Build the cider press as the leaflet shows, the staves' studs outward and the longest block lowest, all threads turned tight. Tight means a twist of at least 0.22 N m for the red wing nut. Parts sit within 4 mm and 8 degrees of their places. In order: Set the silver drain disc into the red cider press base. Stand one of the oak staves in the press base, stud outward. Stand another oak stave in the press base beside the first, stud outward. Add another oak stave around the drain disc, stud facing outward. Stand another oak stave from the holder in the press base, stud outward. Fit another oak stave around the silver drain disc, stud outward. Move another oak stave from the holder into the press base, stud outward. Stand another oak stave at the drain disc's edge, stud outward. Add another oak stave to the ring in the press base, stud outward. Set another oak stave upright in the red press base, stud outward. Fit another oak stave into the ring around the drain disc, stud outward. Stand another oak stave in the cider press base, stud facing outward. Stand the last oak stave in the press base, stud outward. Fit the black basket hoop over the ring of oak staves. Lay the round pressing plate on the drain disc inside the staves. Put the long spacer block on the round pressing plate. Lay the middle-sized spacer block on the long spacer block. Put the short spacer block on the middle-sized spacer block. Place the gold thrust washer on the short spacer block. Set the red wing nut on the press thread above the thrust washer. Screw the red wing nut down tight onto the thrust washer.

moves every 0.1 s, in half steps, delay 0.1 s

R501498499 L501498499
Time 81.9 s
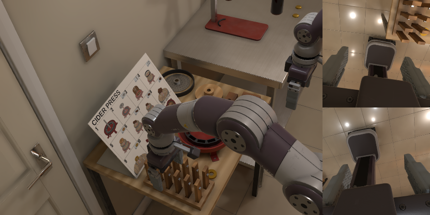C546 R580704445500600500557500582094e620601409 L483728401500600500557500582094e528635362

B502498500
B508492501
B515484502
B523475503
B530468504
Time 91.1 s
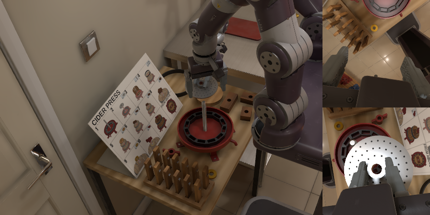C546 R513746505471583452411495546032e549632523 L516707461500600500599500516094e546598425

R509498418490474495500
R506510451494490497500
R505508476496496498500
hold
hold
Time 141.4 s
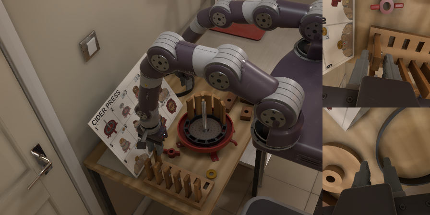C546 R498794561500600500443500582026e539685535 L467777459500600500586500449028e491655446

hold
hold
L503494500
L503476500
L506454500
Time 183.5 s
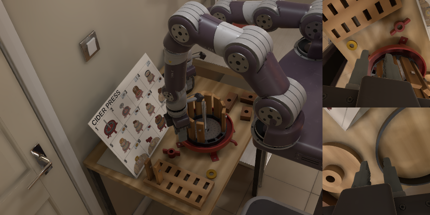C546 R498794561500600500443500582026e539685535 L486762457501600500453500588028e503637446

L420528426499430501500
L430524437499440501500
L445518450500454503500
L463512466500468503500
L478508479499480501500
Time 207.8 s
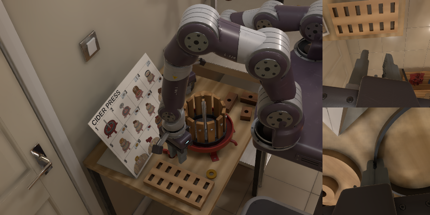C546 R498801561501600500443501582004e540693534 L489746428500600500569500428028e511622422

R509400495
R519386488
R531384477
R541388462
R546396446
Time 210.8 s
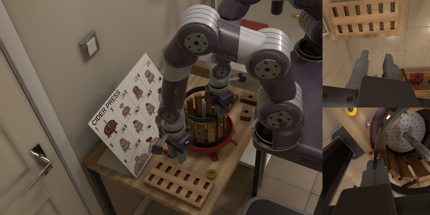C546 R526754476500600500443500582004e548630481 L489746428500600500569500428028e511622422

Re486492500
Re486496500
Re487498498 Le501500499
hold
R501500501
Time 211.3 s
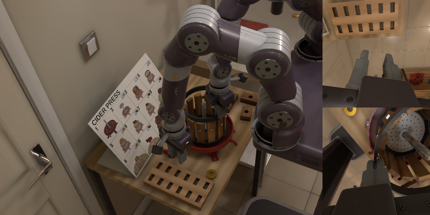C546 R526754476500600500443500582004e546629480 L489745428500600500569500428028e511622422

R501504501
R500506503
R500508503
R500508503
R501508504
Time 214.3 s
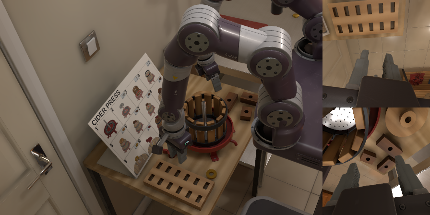C546 R524760527523597505468502595065e539641514 L489745428500600500569500428028e512622422

R462576582508516485500
R465588568509516486500
R474594549507512490500
R482592531504508496500
R490572515
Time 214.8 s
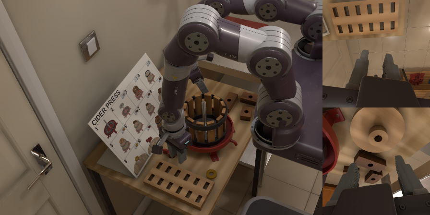C546 R515783543535593506481501598065e533673523 L489746428500600500569500428028e512622422

R497550506503500500500
R501526501
hold
hold
hold
R501516499
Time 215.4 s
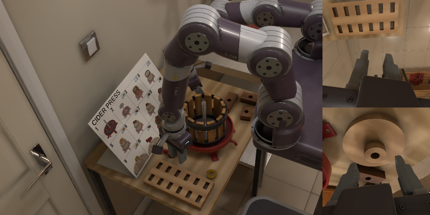C546 R515789544536593507481500598065e533680523 L489745428500600500569500428028e512622422

R500532497
R500538497
R501534499
R501522499
R501510499500500503460
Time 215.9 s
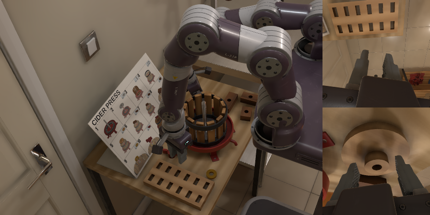C546 R515798543536593507481500598065e534690522 L489745428500600500569500428028e512622422

R500502500500500503460
R503500500500500500460
R503500500500500500490
R503496500500500500490
R503478500500500500490
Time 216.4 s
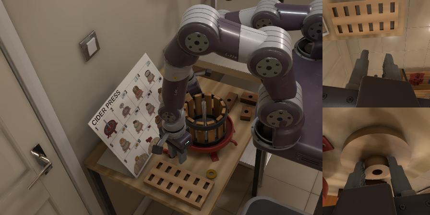C546 R514798543535593507481500598043e534690522 L489745428500600500569500428028e512622422

R503456500497500503500
R500434497483494511500
R500418494467488517500
R504400496467478517500
R507384496473468515500
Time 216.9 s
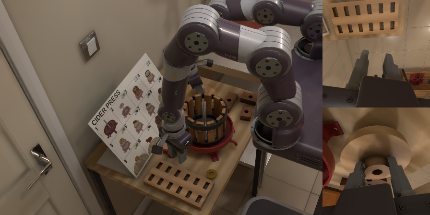C546 R514783543526596494474513596043e536668528 L489746428501600500569500428028e512622422

R512378483483460511500
R515380467490458510500
R512396437496456507500
R507416411497456506500
R501436392498456504500
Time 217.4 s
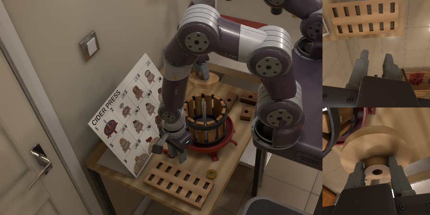C546 R517754533520598492439518577043e542639519 L489745428500600500569500428028e512622422

R497452385500458503500
R494466388511458500500
R492474398526460498500
R492480412537466498500
R493484428541474500500
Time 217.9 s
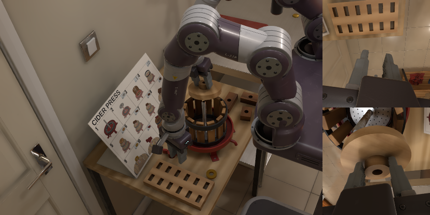C546 R515744504519597513414510550043e543630492 L489746428500600500569500428028e512622422

R493492446530486502500
R496498460514494503500
R499500482
R502498496
hold
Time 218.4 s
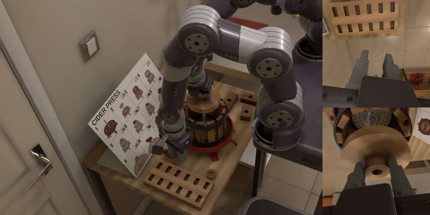C546 R513743493515593533410500543043e543632481 L489746428500600500569500428028e512622422

hold
R504498499
R504506499
R506516500
R504520502
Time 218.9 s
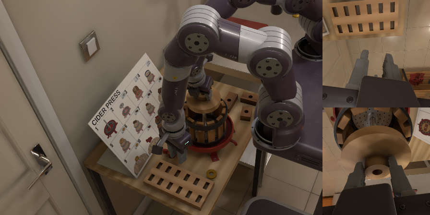C546 R513744493515593532410500543043e542633481 L489746427500600500569500428028e512622422

R504524502
R504538502
R503552500
R503564500
R503572500
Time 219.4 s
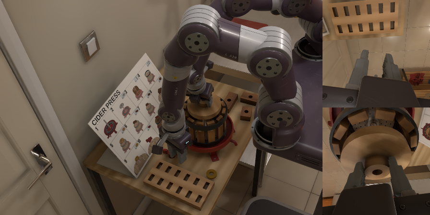C546 R513755493515593532410500543043e537643480 L489745428500600500569500428028e512622422

R503578500
R503576500
R503562500
R503546500
R503524500
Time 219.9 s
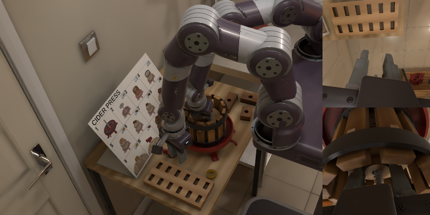C546 R513775493516593532410500543043e532659479 L489746428500600500569500428028e512622422

R503510500500500500500
hold
hold
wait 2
R503498500500500500512
hold
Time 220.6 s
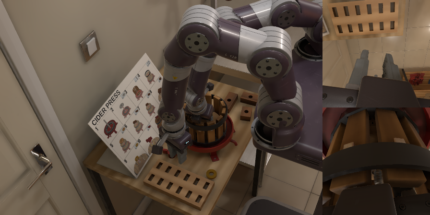C546 R513778493516593532410500543043e532660479 L489746428500600500569500428028e512622422

hold
hold
R504488502
R504470502
R503444500
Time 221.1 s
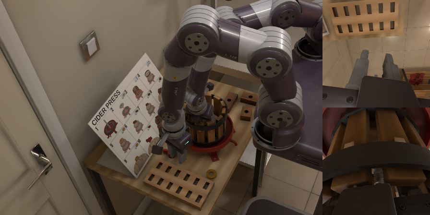C546 R513776493516593532410500543055e533658479 L489746428500600500569500428028e512622422

R503422500
R504410502496500501500
R504410502490502501500
R514426512474504505500
R529454531452504510500
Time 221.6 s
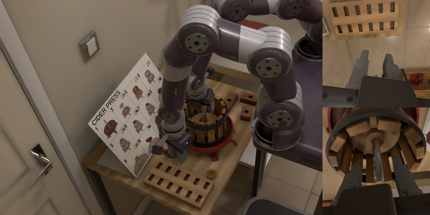C546 R513755493514595526410501543055e540637484 L489746427500600500569500428028e511622422

R541478555450504517500
R552498582472504520500
R562518598494504517503
R567534599500504508500
R566546591501506501500
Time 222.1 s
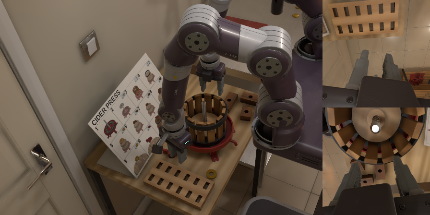C546 R526754512500600499411501546058e547631510 L489745428500600500569500428028e511622422

R563560589503506500500
R558574583
R550586571500504500500
R540594558500504500500e495590573 Le501500499
R525596542e494594555
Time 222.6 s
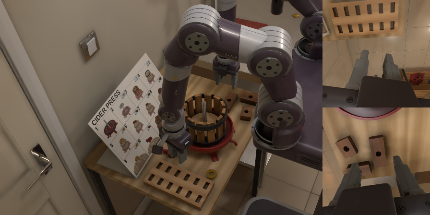C546 R541773534500600499413501550058e547649532 L489745428500600500569500428028e512622422

R515588525503502500500
R508566509
R504540502
R503520497
hold
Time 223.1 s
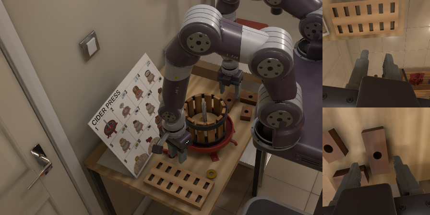C546 R544791539500600500414500551058e546663537 L489745428500600500569500428028e512622422

hold
hold
R499514501
R496530501
R497536500
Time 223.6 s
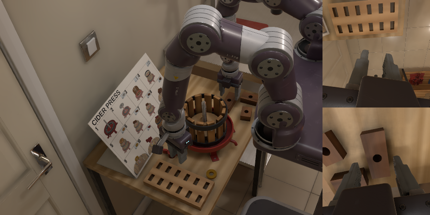C546 R544795539500600500414500551058e545668537 L489745428500600500569500428028e512622422

R499532499
R501522499
R501510499499500501460
R501502499499500501460
R503500500500500500460
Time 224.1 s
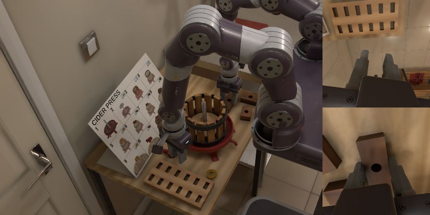C546 R543800539500600500414500551041e545673537 L489745428500600500569500428028e512622422

R503500500500500500490
R501496499500500500490
R501480499501500501490
R501460499
R500434497500500500500
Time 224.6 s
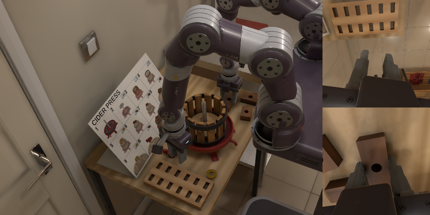C546 R543796538500600500414499551042e545669537 L489745428500600500569500428028e512622422

R497412494
R493396487
R487388477
R479390465
R472394455e519406436
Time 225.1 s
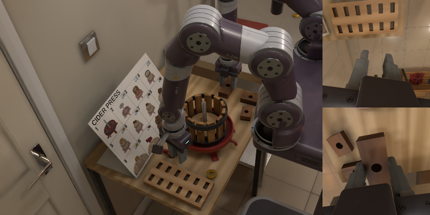C546 R540769534499600500414499551042e548642528 L489745428500600500569500428028e512622422

R465402445
R458410435
R452420425e509462456 Le489496502
R448432418e507456428
R441446410
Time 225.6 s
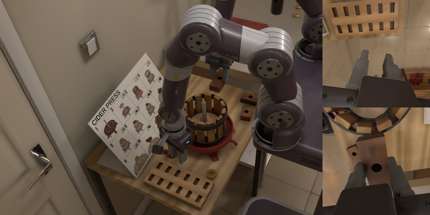C546 R528747516500600501414500551042e552624509 L489745428500600500569500428028e511622422

R441460407
R445476412
R450494423
R464512446
R481522471
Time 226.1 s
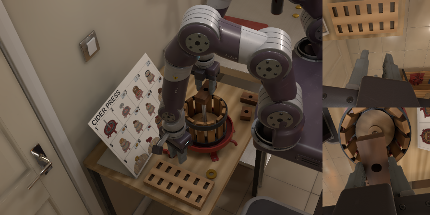C546 R514743496501600501414500551042e549624494 L489745427500600500569500428028e512622422

R493516487
R500504497
hold
hold
R503500500
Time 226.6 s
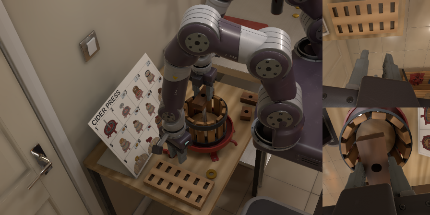C546 R513745494500600500414500551042e547626494 L489745428500600500569500428028e512622422

R503506500
R501514501
R501518501
R503518500
R503526500
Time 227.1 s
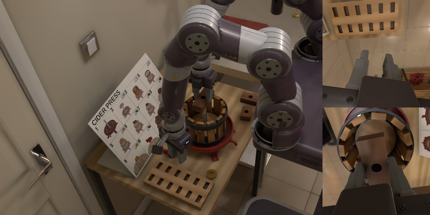C546 R513749494500600500414500551042e545629494 L489746428500600500569500428028e512622422

R503534500
R503548500
R503562500
R501568501
R504564502
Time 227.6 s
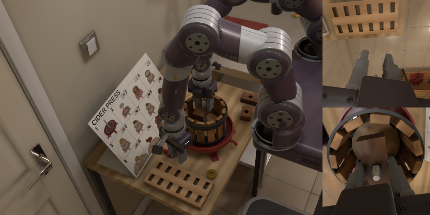C546 R513764494501600500414500551042e538641494 L489745428500600500569500428028e512622422

R504552502
R503538500
R503520500
R503508500
R503502500
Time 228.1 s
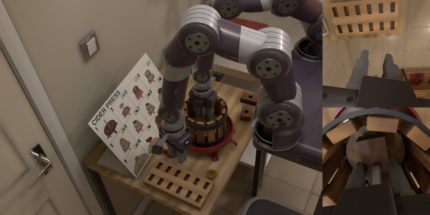C546 R513773494500600500414500551042e535649494 L489745428500600500569500428028e512622422

hold
hold
R503498500500502500514
R503496500
R503478500
R503458500
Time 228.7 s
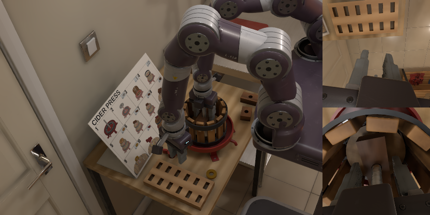C546 R513773494500600500414500552056e536648494 L489746428500600500569500428028e512622422

R504434502
R507418504500502500500
R523426519500516500500
R545446537499534499500
R569478559499550499500
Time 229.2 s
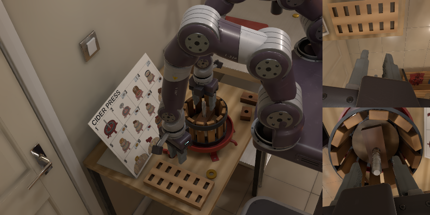C546 R516755497499600500419499558056e544632497 L489746427501600500569500428028e512622422

R587508575501562499500
R593526580501568499500
R595534578500568500503
R591540577500568500500e524532579 Le499500501
R589548575500568500500
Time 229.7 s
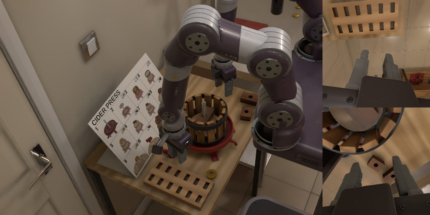C546 R539759516500600500464500593059e550634515 L489745428500600500569500428028e511622422

R588554571500568500500
R585560568500568500500
R578570566501568499500
R572578559501564499500
R556582546501550499500
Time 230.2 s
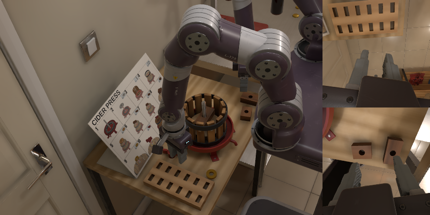C546 R560776535500600499526501597059e559651540 L489745428500600500569500428028e512622422

R540580531503534500500
R522564515503518500500
R510546505
R504524499
hold
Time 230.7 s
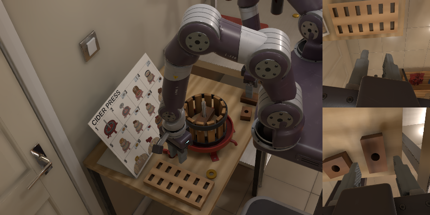C546 R568793541500600499546501589059e563667548 L489745428500600500569500428028e512622422

R501500499
hold
hold
hold
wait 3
R497516497
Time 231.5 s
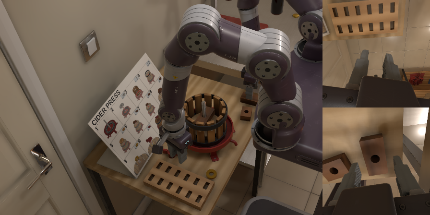C546 R568794541500600500546500589059e562667547 L489745428500600500569500428028e512622422

R494532497
R496536498
R499532499
R501522499
R503510500500500500460
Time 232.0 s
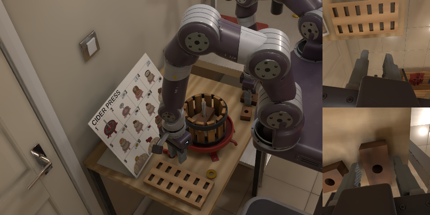C546 R566802541500600500546500589059e561675547 L489745428500600500569500428028e512622422

R501502499500500500460
R501498499500500500460
R501498499500500500490
R500494500501500501490
R501476499501500501490
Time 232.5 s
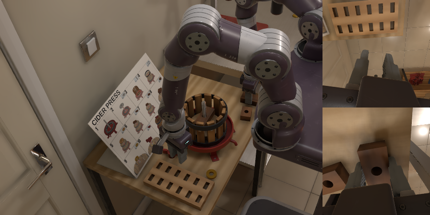C546 R566802541500600500546500589041e561676547 L489745428500600500569500428028e512622422

R500454497500498500500
R489430488500482500500
R474414475500464500500
R456406459499450499500
R442404447499440499500
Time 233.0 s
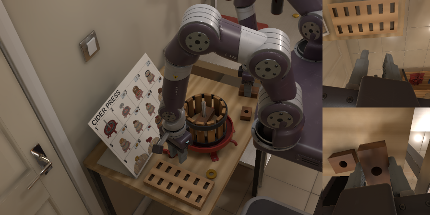C546 R561783536500600500525500597041e557656539 L489745428500600500569500428028e512622422

R436404440500436500500
R430408437499434501500
R427412434497434500500
R427416434499434499500
R426420432500436500500
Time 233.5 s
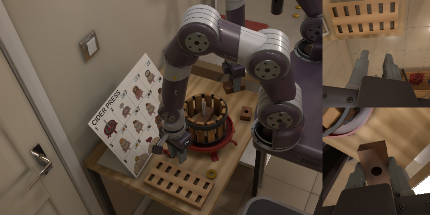C546 R541759519500600500465500594041e553633514 L489745428500600500569500428028e512622422

R425424428500434500500
R418430424497434500500
R415438423497436500500
R419462428497446500500
R427488437499458501500
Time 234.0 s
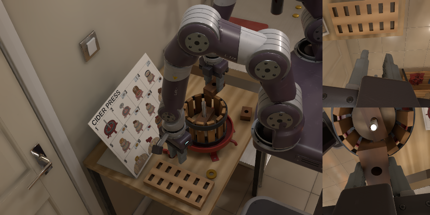C546 R520743500501600501420500560041e552623497 L489745428500600500569500428028e512622422

R452516457499476501500
R477532478
R493526493499498501500
hold
hold
